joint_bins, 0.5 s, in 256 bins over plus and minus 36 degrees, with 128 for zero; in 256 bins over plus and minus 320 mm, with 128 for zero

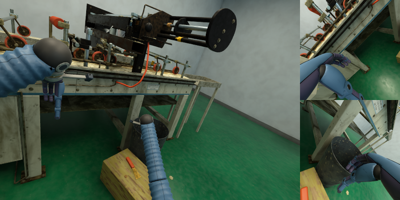R joints 57 22 11 82 -13 -82 36, 893 -669 466, 8 -10 -99, 56 -82 13, 53, tips 15 8 144, 23 75 142, 6 76 143, -11 76 137. L joints 101 10 -57 97 40 -108 63, 818 -109 784, 0 0 -100, -100 0 0, 116, tips 15 27 139, 23 -111 142, 6 -111 142, -11 -112 137. Torso joints 58. Head -39 2. Camera 264 -60 1091, 69 -63 -36, -57 -78 26

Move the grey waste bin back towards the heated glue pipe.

123 149 135 119 173 165 80 117 128 128 128 128 128 128 128 128 128 128 128 128 128 128 128 128 128 128 128 255 128 128 128 128 128 128 128 128 128 128 128 128 128 128 128
